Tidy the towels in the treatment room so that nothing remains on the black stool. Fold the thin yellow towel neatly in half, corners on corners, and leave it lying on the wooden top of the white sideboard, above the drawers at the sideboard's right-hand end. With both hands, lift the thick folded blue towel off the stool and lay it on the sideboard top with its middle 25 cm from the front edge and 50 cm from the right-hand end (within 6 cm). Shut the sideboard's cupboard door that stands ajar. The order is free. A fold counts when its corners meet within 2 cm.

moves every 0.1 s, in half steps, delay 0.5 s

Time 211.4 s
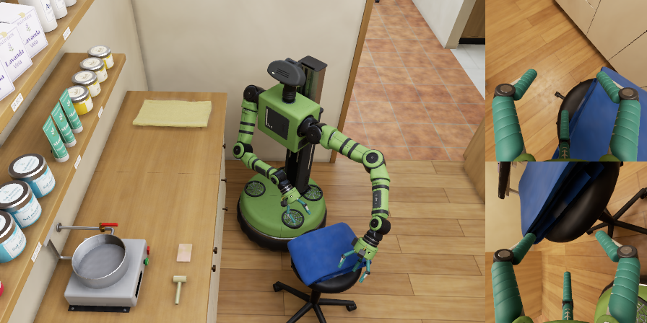C545 R576891544555553435417542464098e501866635 L610866451454572449411463528098e640804546

L493514568496540510500
L492508575495544513500
L492506575493544514500
L491506577495544513500
L490510580495544513500
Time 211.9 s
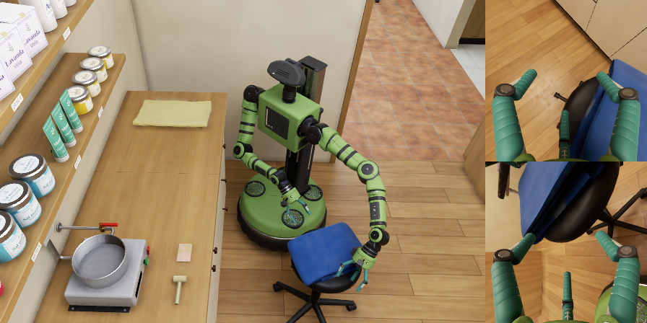C545 R576891544555553435417542464098e501866635 L610881452448571453415461535098e637812544

L490510582497544514500
L492512581499542513500
L494512580502540514500
L497516581502536514500
L498516579502536514500
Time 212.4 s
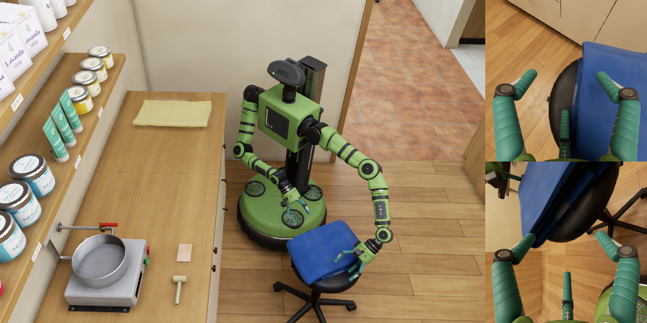C545 R576891544555553435417542464098e501866635 L609882467430564469433457561098e639810545

L499514576503532512500
L497512571502530510500
L490510560503522507500
L485506547
L480502534501506502500
